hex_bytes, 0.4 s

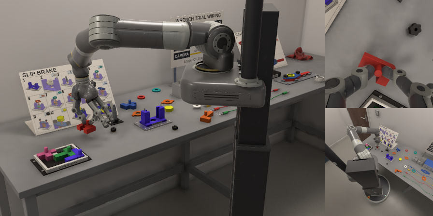R -339 701 1587, 5 100 -1, 94 -5 -34, 10, tips 0 -19 176, 30 103 172, 0 14 178, -30 105 172. Base. Camera 1582, 0 38 93, 100 1 0

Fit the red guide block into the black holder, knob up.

6E77F66B07FE801593FFF8008008008007C781E8008008008007DF810800800800
